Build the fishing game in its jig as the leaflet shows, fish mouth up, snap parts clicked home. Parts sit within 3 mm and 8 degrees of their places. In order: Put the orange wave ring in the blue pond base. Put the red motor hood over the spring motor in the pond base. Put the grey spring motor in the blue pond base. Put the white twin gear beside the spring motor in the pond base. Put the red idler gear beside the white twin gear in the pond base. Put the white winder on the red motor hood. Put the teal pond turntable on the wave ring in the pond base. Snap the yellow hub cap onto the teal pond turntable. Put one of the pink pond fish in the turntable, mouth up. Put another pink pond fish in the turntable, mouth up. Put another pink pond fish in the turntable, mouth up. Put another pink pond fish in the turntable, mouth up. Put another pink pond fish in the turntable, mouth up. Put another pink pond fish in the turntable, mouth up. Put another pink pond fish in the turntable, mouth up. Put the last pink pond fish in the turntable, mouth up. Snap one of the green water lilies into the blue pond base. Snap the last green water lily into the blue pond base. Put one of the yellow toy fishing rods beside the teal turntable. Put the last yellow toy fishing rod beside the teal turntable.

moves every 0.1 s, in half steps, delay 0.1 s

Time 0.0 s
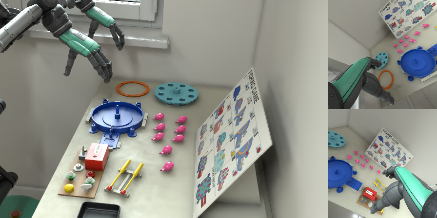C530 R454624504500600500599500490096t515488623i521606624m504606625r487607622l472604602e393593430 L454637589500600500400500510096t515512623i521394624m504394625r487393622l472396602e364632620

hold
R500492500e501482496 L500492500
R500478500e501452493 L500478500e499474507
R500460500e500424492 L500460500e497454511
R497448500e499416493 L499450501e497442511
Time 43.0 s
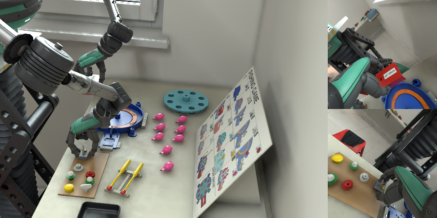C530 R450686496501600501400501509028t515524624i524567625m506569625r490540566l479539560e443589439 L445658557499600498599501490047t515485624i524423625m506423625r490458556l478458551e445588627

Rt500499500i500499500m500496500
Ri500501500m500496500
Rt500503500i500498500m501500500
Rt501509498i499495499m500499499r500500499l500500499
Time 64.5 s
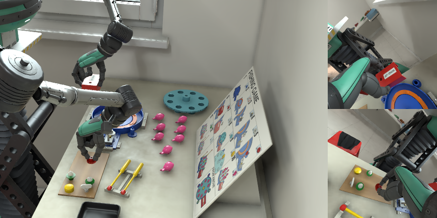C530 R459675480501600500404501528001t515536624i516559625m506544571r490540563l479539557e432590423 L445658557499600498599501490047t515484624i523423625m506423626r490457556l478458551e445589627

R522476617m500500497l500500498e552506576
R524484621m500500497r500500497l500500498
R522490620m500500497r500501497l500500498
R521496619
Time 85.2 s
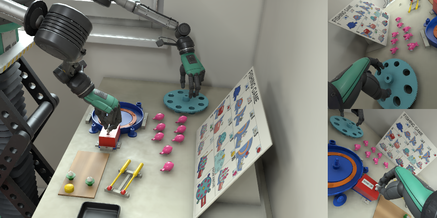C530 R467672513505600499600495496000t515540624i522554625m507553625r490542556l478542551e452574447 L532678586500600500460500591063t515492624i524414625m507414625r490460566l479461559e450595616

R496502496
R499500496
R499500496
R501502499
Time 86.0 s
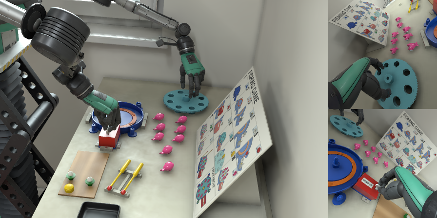C530 R467673512505600499600495496000t515540624i522554625m507553625r490542556l478542551e451576446 L532678586500600500460500591063t515492624i524414625m507414625r490460566l479461559e450595616

hold
R500500500500506500500
R500502500500510500500
R500504500500508500500
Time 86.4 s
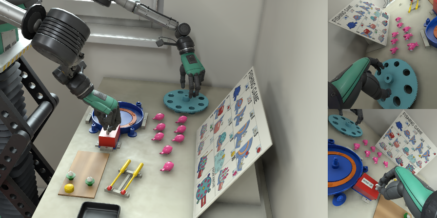C530 R467673512505600499600495495000t515540624i522554625m507553625r490542556l478542551e451576446 L532678586500600500460500591063t515492624i524414625m507414625r490460566l479461559e450595616

R500506500
hold
hold
hold
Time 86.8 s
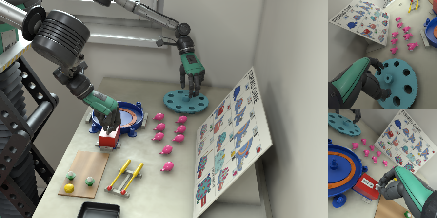C530 R467674512505600499599495491000t515540624i522554625m507553625r490542556l478542551e451577447 L532678586500600500460500591063t515492624i524414625m507414625r490460566l479461559e450595616

R500508500
R500514500
R500520500
R499526499500500500500
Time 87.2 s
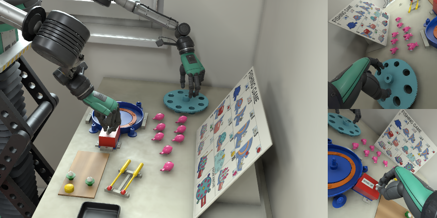C530 R467674512505600499599495491000t515540624i522553625m507552624r490542556l478542551e451577447 L532678586500600500460500591063t515492624i524414625m507414625r490460566l479461559e450595616

R499530499t505531484i498485493m498485492r500501500
R500534497
hold
hold
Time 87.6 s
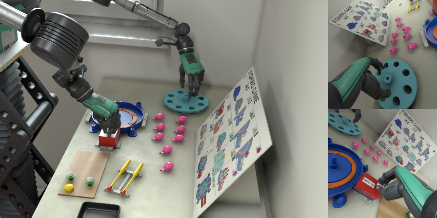C530 R467676512506600500599494491000t514540623i526552625m506552625r490543556l478542551e451579447 L532678586500600500460501591063t515492624i524414625m507414625r490460566l479461559e450595616

hold
R499526499
R499530499
R499532499
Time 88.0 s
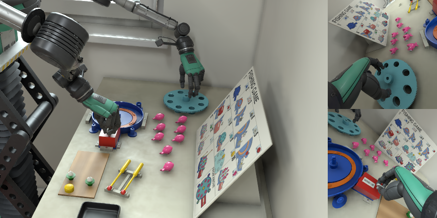C530 R467676512506600500599494491000t514540623i527552625m505552624r490543556l478542551e451579447 L532678586500600500460501591063t515492624i524414625m507414625r490460566l479461559e450595616

R500534497e500512514
R501536499
hold
R506502500500500500500
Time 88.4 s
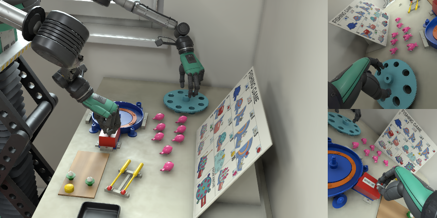C530 R467676512506600500599494491000t513540623i527552624m505552624r490543556l478542551e451578448 L532677586500600500460501591063t515492624i524414625m507414625r490460566l479461559e450595616

hold
hold
hold
hold
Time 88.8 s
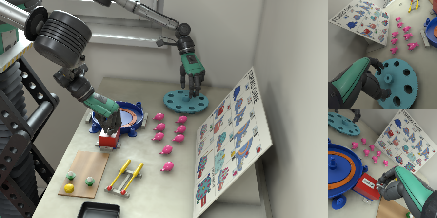C530 R468676512506600500599494490000t514539623i527552625m505552625r490543556l478542551e452578448 L532678586500600500460500591063t515492624i524414625m507414625r490460566l479461559e450595616

R501508501t505529486i494488494m500487492 L499512499t500497500i500502500m500501500
R501510501t502514495i497495498m500494497 L499526496t500493500i500506500m500505500
Rt501500500i501500500m501500500 L499532496501502501500
Rt501499500i501501500m503501500 L500530497t500495500i500505500m500505500
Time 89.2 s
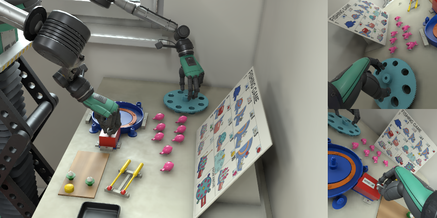C530 R467676512507600500599493491000t513538623i526552625m504552625r490543556l478542551e451578448 L531681585500600500460500592055t515488624i524418625m507417625r490460566l479461559e450596615

R501506501t501499500i501502500m501502500 L503518500t500496500i500505500m500505500
R501504501t501499500i500502500m500502500 Lt500496500i500505500m500505500
R501498501t501498500i501503500m500504500 Li500505500m500505500
R500494500t502491500i500510500m500511500r500498503l501498504 Lt500496500i500505500m500505500
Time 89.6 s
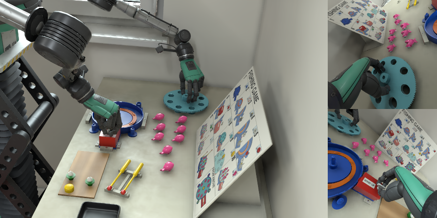C530 R468677512506600500599494491005t512535624i527555625m505555625r490543556l478542551e451578449 L532684585500600500460500592044t515483624i524425625m507424625r490460566l479461559e452597611

R500482497t503484500i499515501m501515501l500499503 Li500505500m500505500
R499468490500504500500t502485500i499516500m501515500r500498507l501498506 Lt500497500i500505500m500505500
R497456480501520501500t501492500i498510500m501510500r500500504l500499503 Lt500497500i500505500m500505500
R496450470501542501500t500498500i497505500r500500503l500500503 Lt500497500i500505500m500505500
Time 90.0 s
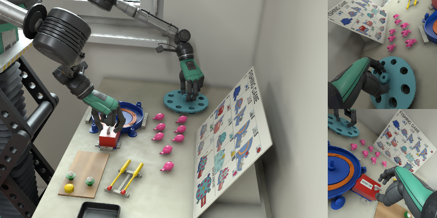C530 R467672511506600500599494488036t515519624i526571625m506571625r490541561l478540556e452576447 L532684585500600500460500592034t515479624i524431625m507430625r490460566l479461559e452597611

R495454465501558501500r500500502l501500502 Lt500497500i500505500m500505500
R495460465500566503500r500500502l501500502 Lt500496500i500505500m500505500
R494466463500568503500r500500502 Li500505500m500505500
R495470462501568501500r500500502l500500501 Lt500501500i499500500m500505500
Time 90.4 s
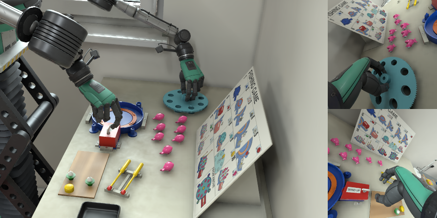C530 R467664505505600499589495454040t515519624i524574625m506574625r490541564l479539558e450576443 L532684585500600500460500592026t515476624i524436625m507436625r490460566l479461559e452597611

R497476460501564501500e497502494 Lm500505500
R495484462501556501500r500499501e500494497 Lm500502500
R497494475499542501500e503494500 Lt500491499i500505499m500502499r500500499
R498504487499526501500e503498506 Lt501486497i500508498m499503498r500500497l500500497
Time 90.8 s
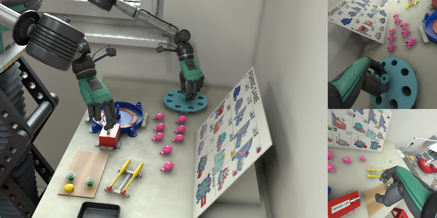C530 R465658496503600499557497418040t515519624i524574625m506574625r490540566l478539559e449577441 L532684585500600500460500592025t515478624i523436625m507440626r490460566l479461559e452597611

R499506496500512500500e506494508 Lt500489498i500506499m499502498l501500497
R500502497500504500500 Lt501489498i499506498m500504498r500500497
Re504492504 Lt501488497i498508498r500500497l501499498
R500500500 L497498500t501487497m500505498r500500497l500500498
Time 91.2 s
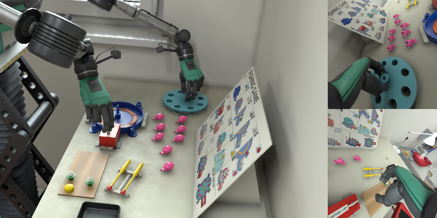C530 R465659495503600498549497413040t515519624i524574625m506574625r490540566l478539559e450576442 L532684585500600500460500592021t515475624i524437625m506440625r490460563l479461556e452597611

L497486500t501486497r500500497l500500498
L494468497i499509497r500500497l500500498
L480442489500508500500t502486497l500499498
L457424478500518500500r500499498l500499498
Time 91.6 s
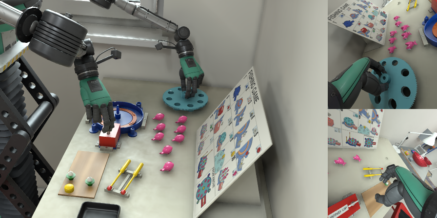C530 R465659495503600498549497413040t515519624i524574625m506574625r490540566l478539559e450575443 L531680585500600500461500592021t515475624i524437626m506440625r490460559l479460554e450596614

L429428464499528499500t502483496i498510497m500506498l500499498
L405446448499534501500t502481495i498511496m500507497r500499499e457466564
L391464440499538501500r499499499l500499499
L386476436499540501500
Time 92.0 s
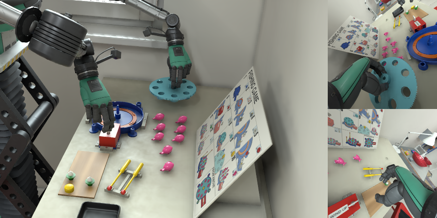C530 R465659495503600498549497413040t515519624i524574625m506574625r490540566l478539559e450575443 L515666576501600500480500598020t515474624i524437625m507440625r490459557l478459551e442590628

L384486436499540501500r500499499
L385492437499538501500
L385494437499538501500
L385496437500538503500t503481494r499499499
